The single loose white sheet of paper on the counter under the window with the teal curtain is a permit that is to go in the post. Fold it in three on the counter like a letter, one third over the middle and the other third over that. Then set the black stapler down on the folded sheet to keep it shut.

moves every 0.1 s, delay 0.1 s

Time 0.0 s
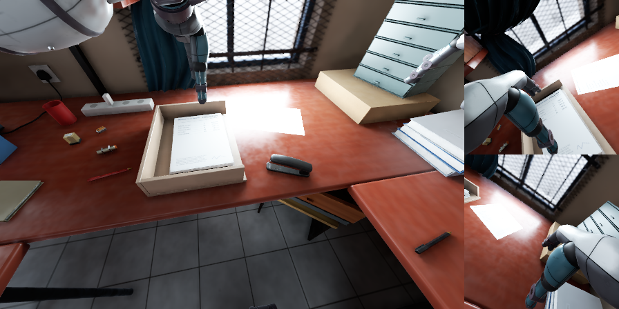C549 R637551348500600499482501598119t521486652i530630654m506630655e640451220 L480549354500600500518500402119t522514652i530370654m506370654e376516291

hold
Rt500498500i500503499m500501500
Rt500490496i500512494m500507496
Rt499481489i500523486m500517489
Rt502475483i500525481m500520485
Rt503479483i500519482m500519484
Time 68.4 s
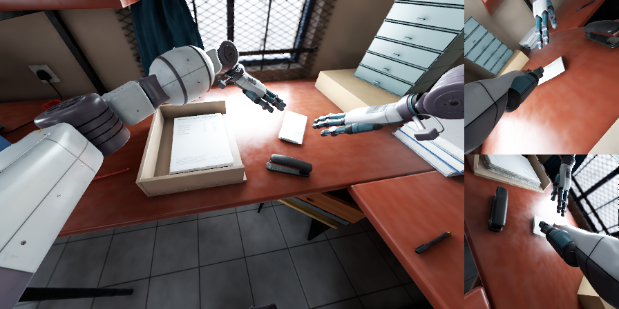C549 R601596343522597508435509575036t573628592i538677619m506690626e676535231 L525603403506598516401505510035t572372591i538323619m507310626e423556316

Lt504588553i494538528m499541525
Lt453608551i494536522m500542520
Lt425593529i497523511m500535510
Lt440555508m500519504
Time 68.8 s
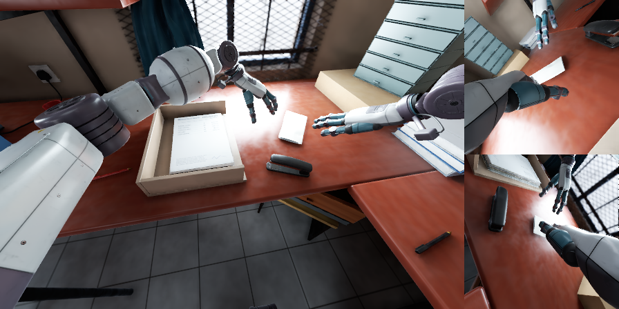C549 R601596343522597508435509575036t573628592i538677619m506690626e676535231 L525603403506598516401505510069t594438635i532354646m506343648e423556316

Lt470526496m500509501
Lt490509497
hold
R502499498 L500496500t498494501i500507501m500503500
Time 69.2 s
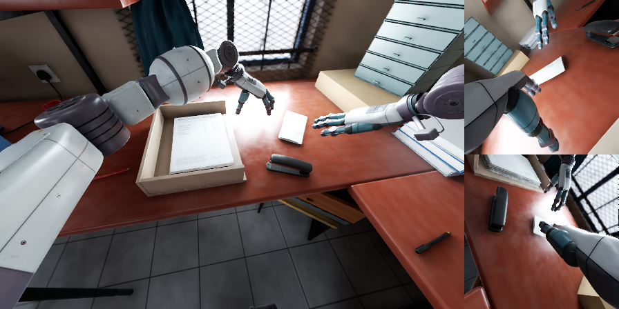C549 R601596343522597508435509575036t573628592i538677619m506690626e676535231 L525603403506598516401505510119t524513652i530371653m506369655e423556316

R509494494 L500485500t499490501i500510501m500507499
R519489489 L502474496500499500500t499488501i500512501m500509500
R529483483 L506468484500497500500t499489500i500511500m500510500e488483499
R534481479500500501500 L509472475500494500500t500489500i500511500m500511500e481483497
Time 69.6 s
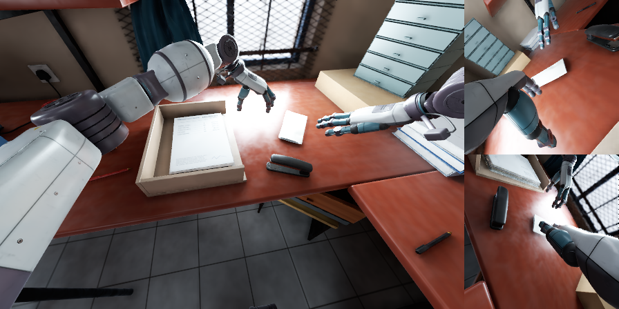C549 R604594341522597508435509575036t573628592i538677619m506690626e676534226 L526597402506598516401505509105t522504653i530381654m506376654e423554316

R532482480 L508482477499488500500t500489500i500511500m500511500e480486496
R527485484 L507492480498483500500t500489500i500510500m500511500e480489495
R520490490 L509495477498481499500t500490500i500506500m500511500e479486494
R514493493e499502487 L511494470498480499500t500496500i500505500m500511500
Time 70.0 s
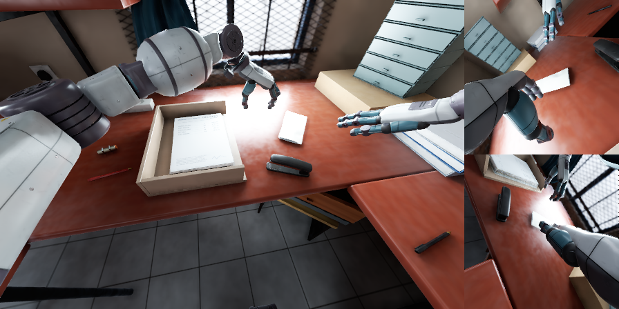C549 R616588335521597509435508575036t573628592i538677619m506690626e676532212 L528590395504599516400504497081t521492653i530393654m506387654e415548315

R507496496 L513492465498480499500t500497500i500504500m500505500
L514491464498480499500t500498500m500505500
R500500500 L514491465498480499500t500496500i500503500m500501500
L513493465498480500500t500501500i500501500e498479499
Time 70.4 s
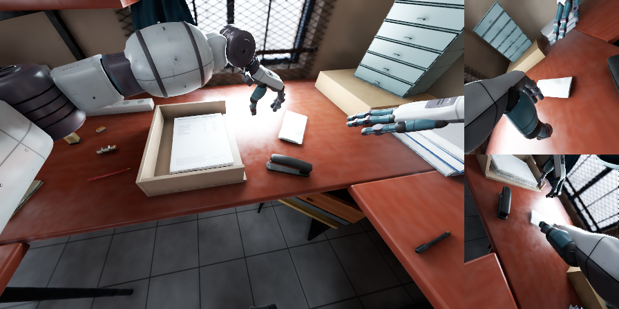C549 R621585332521597508435508575036t573628592i538677619m506690626e676532208 L534586380500599514406505466065t521485653i530400654m506399654e408540313

L513492465498480500500t500499500i500501500m500501500e501480500
L514491465498480500500i500499500e506483502
L514492465498480500500t500499500e512486504
L514493465498480500500e516486505
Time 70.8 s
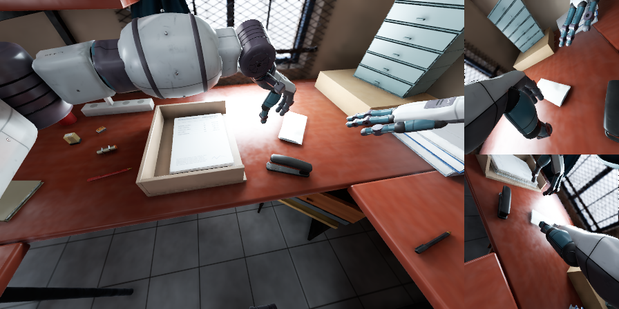C549 R621585332522597508435508575036t573628592i538677619m506690626e676532208 L539583366496599512420504441062t521484653i530401654m506400654e408533313

L513492466499480500500e517484505
L513492465499480500500
L513492465498480500500
L513492466498480500500
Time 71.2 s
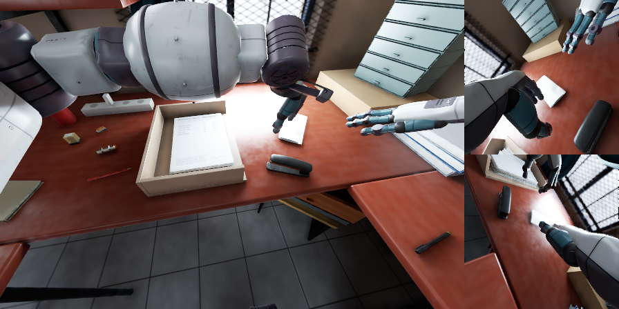C549 R621585332522597508435508575036t573628592i538677619m506690626e676532208 L544580352494599509440503420062t521483653i530401654m506401654e415527315

L511494471498479501500e530487507
L510495475498480501500e531486506
L510498477498483501500e529488505
L509504478498486500500
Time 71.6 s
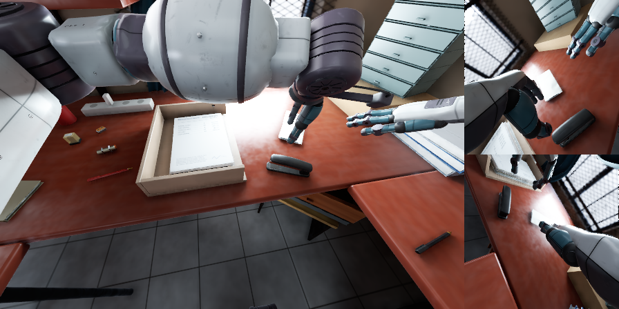C549 R621585332522597508435509575036t573628592i538677619m506690626e676532208 L548577340493600505462502408062t521483653i530401654m506401654e426522317

L507517482
L505527487
L503528493500500501500
L501521497
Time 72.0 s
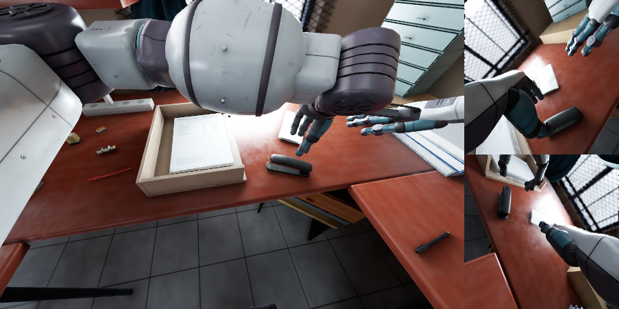C549 R621585332522597508435508575036t573628592i538677619m506690626e676532208 L551583331492600502477500403062t521483653i530401654m506401654e434524319

L500511500
R500500500
hold
hold
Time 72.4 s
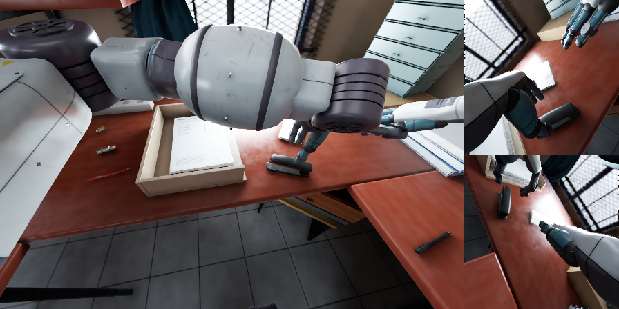C549 R621585332522597508435508575036t573628592i538677619m506690626e676532208 L552588331491600502477500403062t521483653i530401654m506401654e435528319

L499506500e498501500
L499513500500501500500e498504500
L499522500e497510501
L499526500500501500500e497514501
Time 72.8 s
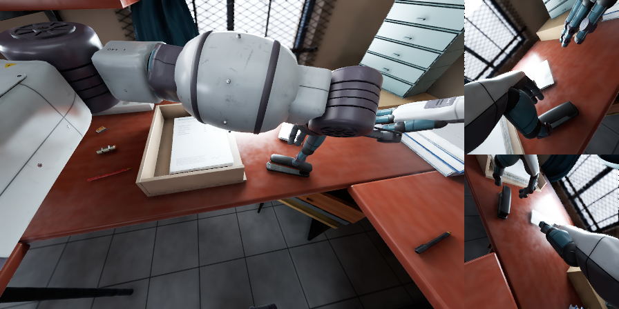C549 R621585332522597508435508575036t573628592i538677619m506690626e676532208 L551592331492600502476500403062t521483653i530401654m506401654e434528319

L499526500e497515501
L500521500e500512500
L500516500e501509500
L500511500
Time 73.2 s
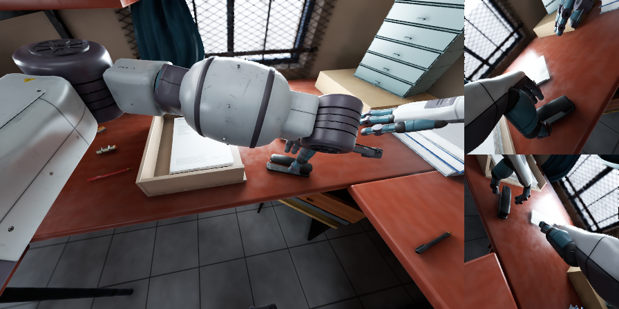C549 R621585332522597508435508575036t573628592i538677619m506690626e676533208 L551601331492600502476500403062t521483653i530401654m506401654e434534320

L500507500
hold
L500500500
hold
Lt500499500i500502500m500502500
Lt500495500i500505500m500505500
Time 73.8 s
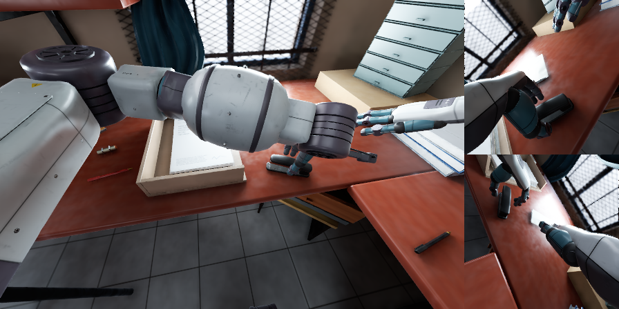C549 R621585332522597508435508575036t573628592i538677619m506690626e676532208 L551604331492600502476500403062t521483653i530401654m506401654e434536320

Lt500492500i500508500m500508500
Lt500489500i500510500m500510500
Lt500489500i500511500m500511500
Lt500490500i500511500m500511500
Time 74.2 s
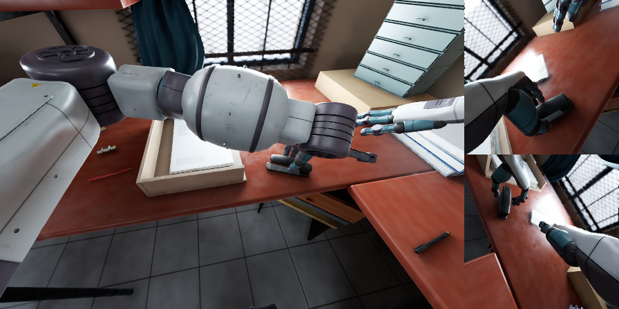C549 R621585332522597508435508575036t573628592i538677619m506690626e676532208 L551604331492600502476500403047t521476653i530409654m506409654e434536320

Lt500490500i500511500m500511500
Lt500502500i500501500m500501500
Lt500496499i500503499m500501499
Lt501488497i500506498m500502498
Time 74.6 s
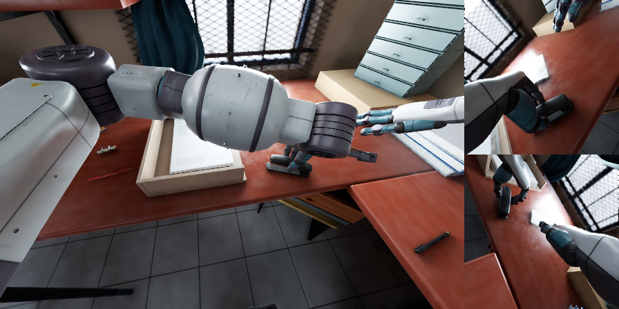C549 R621585332522597508435508575036t573628592i538677619m506690626e676532208 L551604331492600502476500403032t521470654i530417655m506417655e434536320

Lt501483496i500509497m500505498
Li500509497
Lt501483496i500511497m500507498
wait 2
L500488500
L500475501499501500500
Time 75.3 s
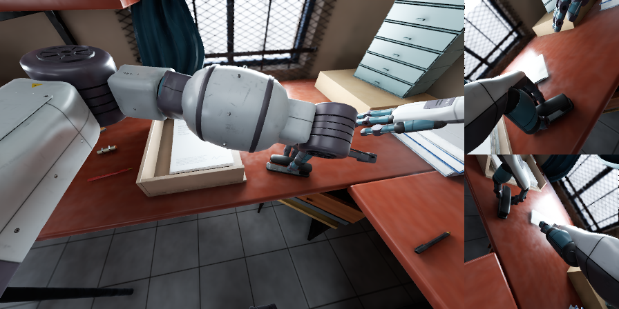C549 R621585332522597508435508575036t573628592i538677619m506690626e676532208 L551604331491600502476500403030t521468653i530418654m506417654e434536320

L502464508e498479499
L504463513500503500500e497479499
L505474513500509500500e494484498
L504489511500515500500
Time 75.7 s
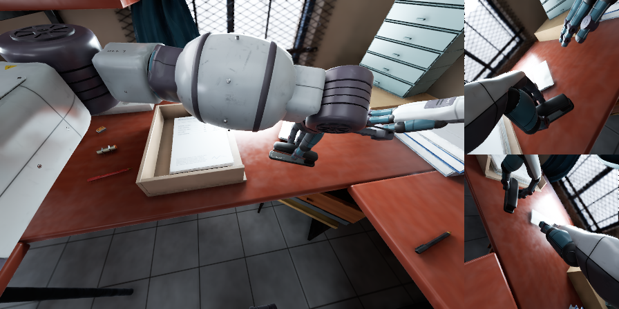C549 R621585332522597508435508575036t573628592i538677619m506690626e676532208 L552590334492600502472500404030t521468653i530418654m506417654e433529319

L504498514500518500500
L505500518500519499500
L507499522500520499500
L507499523500520499500e489504498
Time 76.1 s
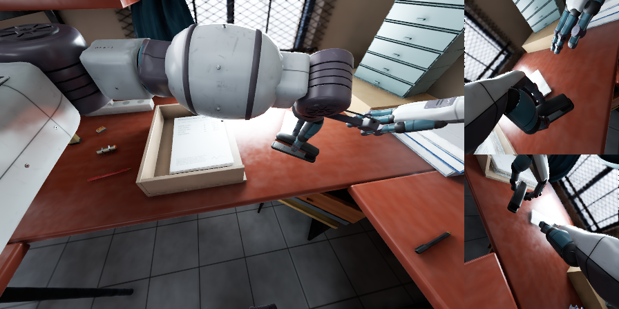C549 R621585332522597508435508575036t573628592i538677619m506690626e676532208 L554589341492600504449499414030t521468653i530418654m506417654e429529318

L507500522500519499500e491502498
L507500522500519499500
L507500522500519499500
L507501522500519499500
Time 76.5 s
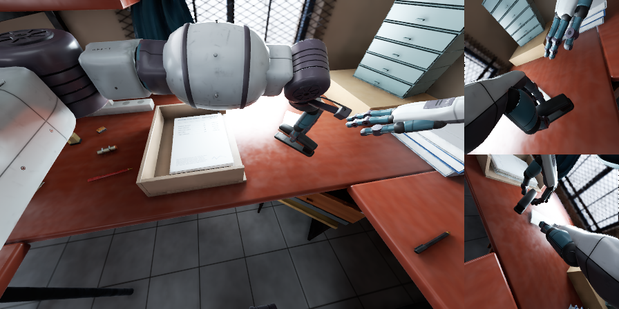C549 R621585332522597508435508575036t573628592i538677619m506690626e676532208 L557589350493600506428499431030t521468653i530418654m506417654e426530318

L507500522500519499500
L507499522500519500500
L507499522500519500500
L507500522500519499500e508509502
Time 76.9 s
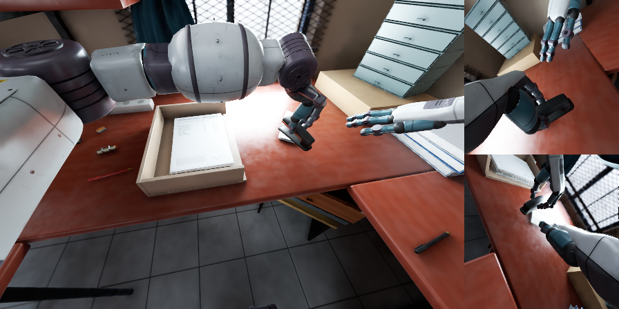C549 R621585332522597508435508575036t573628592i538677619m506690626e676532208 L560589359495600507412499453030t521468653i530418654m506417654e427534318

L507500522500519499500
L507499523501519499500
L507499522501519500500
L506500523500519500500
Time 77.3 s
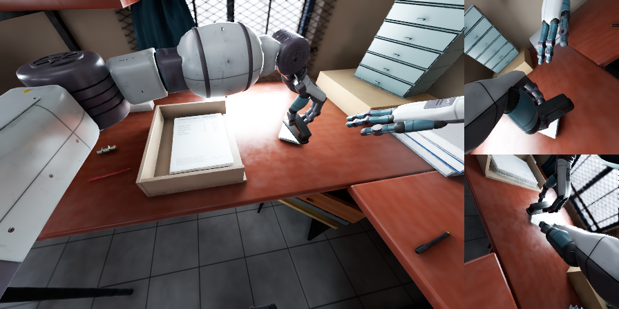C549 R621585332522597508435508575036t573628592i538677619m506690626e676532208 L563589368498600508402500478030t521468653i530418654m506417654e432538319

L507499522500519500500
L507500523500519500500e530510503
L508499522501519500500e532499503
L507500521501519500500e535493503
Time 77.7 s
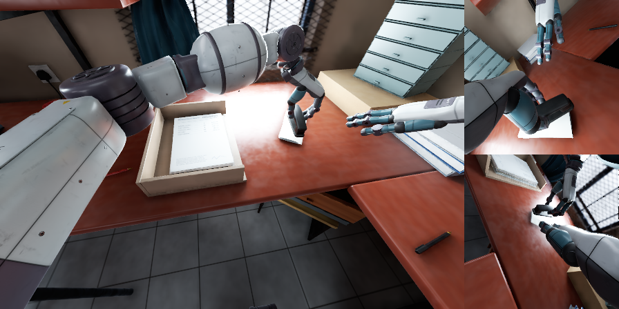C549 R621585332522597508435509575036t573628592i538677619m506690626e676532208 L566589377500600508400500505030t521468653i530418654m506417654e442544320

L507499520501519500500e536487501
L506499518501519501500e541490500
L505500517501517501500e542494499
L505505514500515500500e541500497
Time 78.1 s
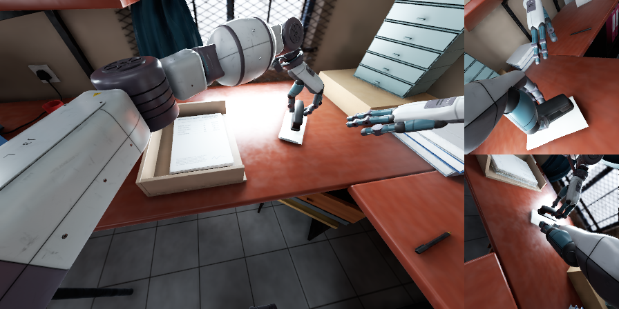C549 R621585332522597508435509575036t573628592i538677619m506690626e676532208 L568589384502600508404500529030t521468653i530418654m506417654e457540321

L504516512500509500500e532506497
L503526509e522512498
L501528506e512515499
L501521503e505510499
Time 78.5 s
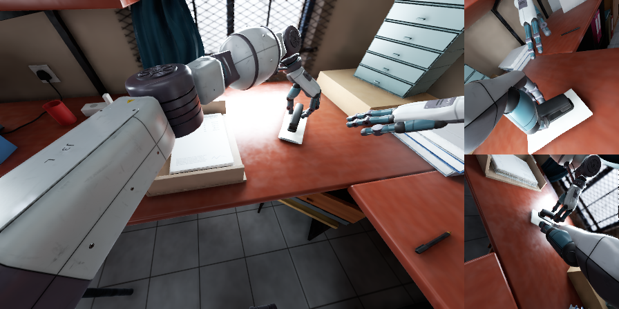C549 R621585332522597508435508575036t573628592i538677619m506690626e676532208 L570597390504600507409500542030t521468653i530418654m506417654e470543320

L501511499
L499503499
L499499500
L500499500500501500500
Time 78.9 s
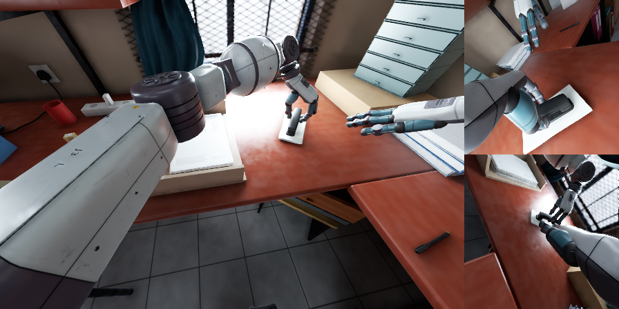C549 R621585332522597508435508575036t573628592i538677619m506690626e676532208 L570601390503600508409500542030t521468653i530418654m506417654e471546319

hold
hold
hold
L499501500
L499503500
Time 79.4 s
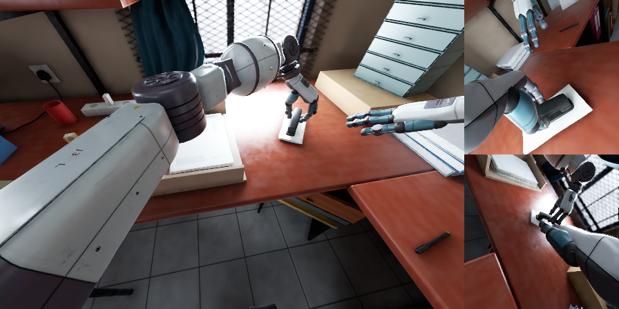C549 R621585332522597508435508575036t573628592i538677619m506690626e676532208 L571601390503600508410500543030t521468653i530418654m506417654e471546319

L499505500
L500504499
L500504499
L500504499500499500500
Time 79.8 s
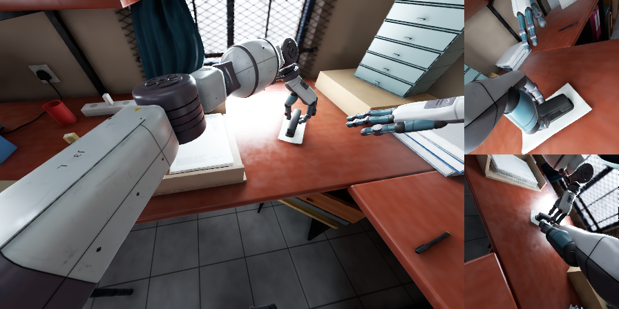C549 R621585332522597508435508575036t573628592i538677619m506690626e676532208 L570603390503600508410500543030t521468653i530418654m506417654e471547319

hold
L500499500500500500500
hold
hold
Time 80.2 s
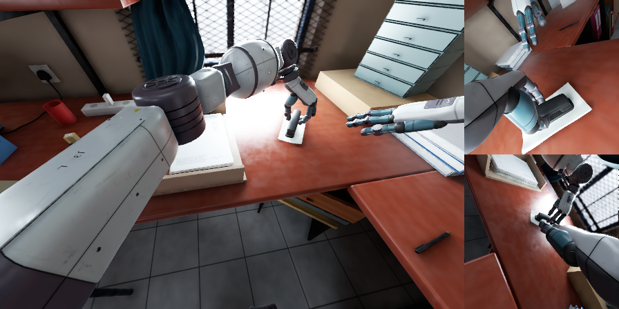C549 R621585332522597508435508575036t573628592i538677619m506690626e676532208 L570603390503600508409500542030t521468653i530418654m506417654e471548319

hold
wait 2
L500500500t502486497i499509498m500505498
Lt501495499i500503499m500502499
Lt500501500i500499500m500499500
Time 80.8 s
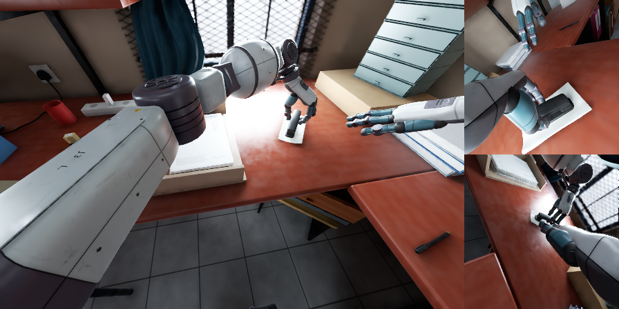C549 R621585332522597508435508575036t573628592i538677619m506690626e676532208 L570604390503600508409500542031t521469653i530418654m506417654e471548319

hold
Lt500501500i500499500m500499500
Li500499500m500499500
Lt500502500i500497500m500497500
Lt500506500i500494500m500493500
Lt500509500i500491500m500491500
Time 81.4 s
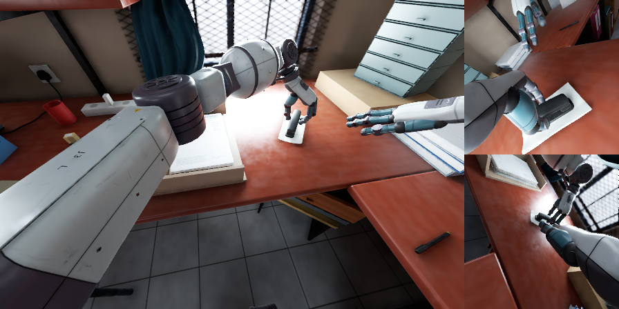C549 R621585332522597508435508575036t573628592i538677619m506690626e676532208 L570604390503600508409500542036t521471653i530415654m506415655e471548319

Lt500509500i500490500m500490500
hold
hold
hold
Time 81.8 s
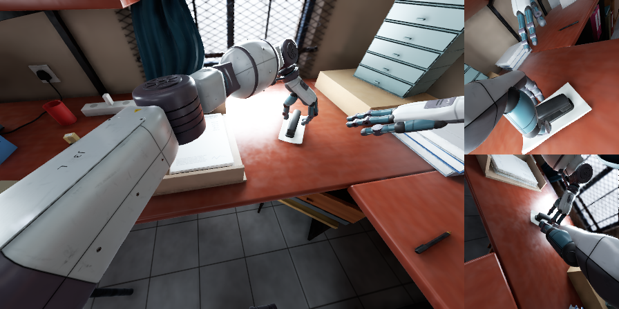C549 R621585332522597508435508575036t573628592i538677619m506690626e676532208 L570604390503600508409500542056t521480653i530404654m506404655e471548319

hold
L500499500
L500490500
L500477500
L497462497
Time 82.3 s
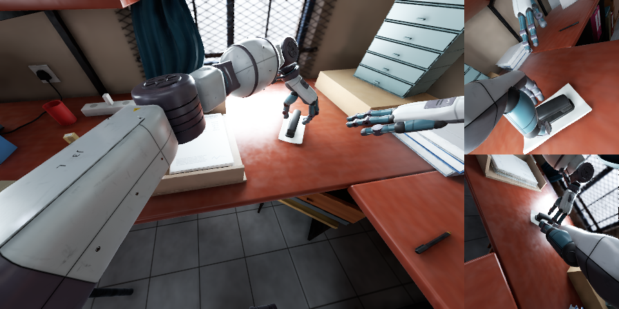C549 R621585332522597508435508575036t573628592i538677619m506690626e676532208 L570601390504600508409500542058t521481653i530403654m506403655e471547319

L493454493e485475504
L484454485e465472504
L476461476e449470503
L469469469e442476502
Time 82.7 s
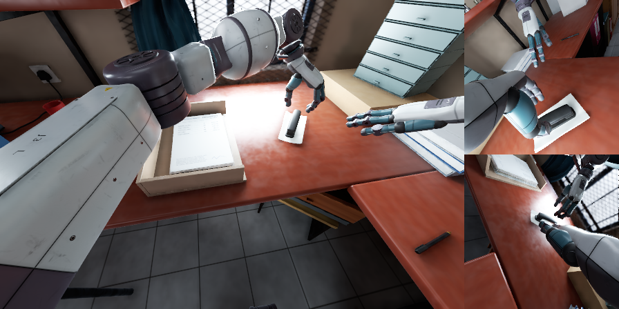C549 R620585332521597508435508575036t573628592i538677619m506690626e676532208 L567586387503600508409499542058t521481653i530403654m506403655e463538321

L467472467e444487499
L470476470
L474480474
L480485480
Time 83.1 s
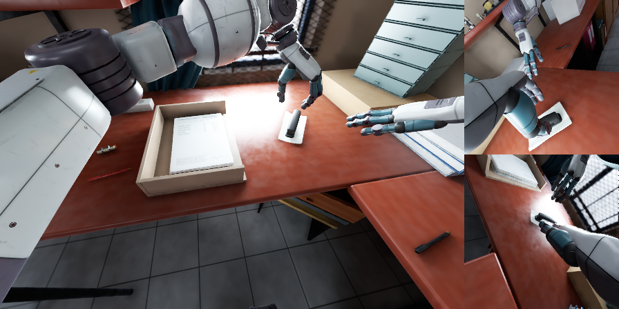C549 R621585332521597508435508575036t573628592i538677619m506690626e676532208 L555574375503600509409499542058t521481653i530403654m506403655e441531320

L485489485
L492494492
hold
hold
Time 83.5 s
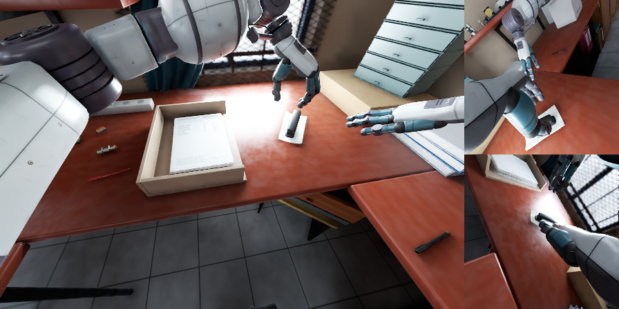C549 R621585332522597508435508575036t573628592i538677619m506690626e676532208 L549568368504600508409500542058t521481653i530403654m506403655e432529319

hold
hold
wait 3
L501500499
hold
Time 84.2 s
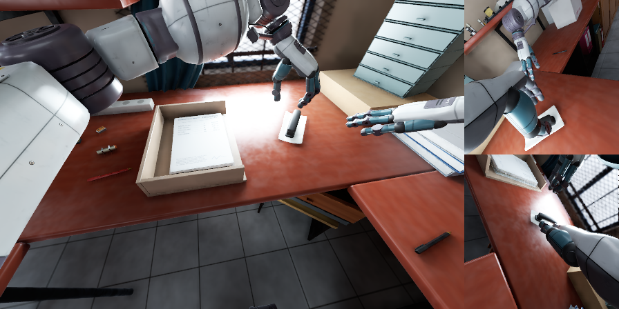C549 R620585332522597508435508575036t573628592i538677619m506690626e676532208 L549569368503600508409500542058t521481653i530403654m506403655e432529319

hold
hold
hold
hold
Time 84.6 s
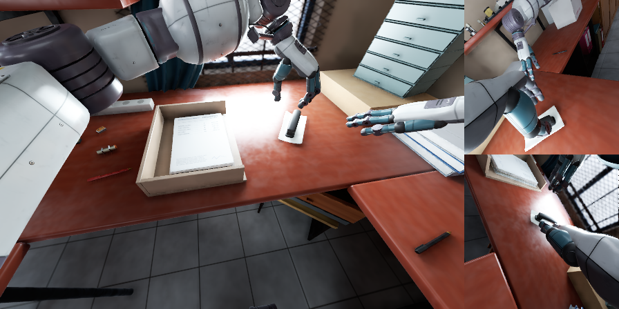C549 R621585332522597508435508575036t573628592i538677619m506690626e676532208 L549569368504600508409500542058t521481653i530403654m506403655e432529319

hold
hold
hold
hold
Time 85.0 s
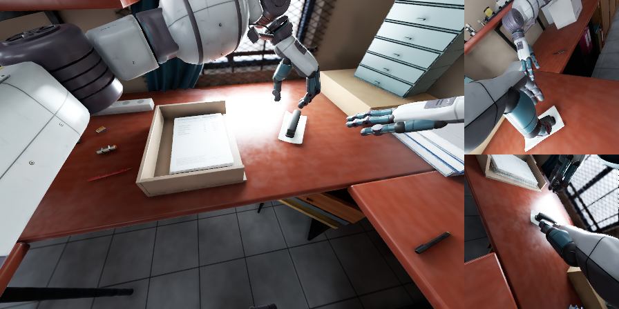C549 R621585332522597508435508575036t573628592i538677619m506690626e676532208 L549569368504600508409500542058t521481653i530403654m506403655e432529319

done
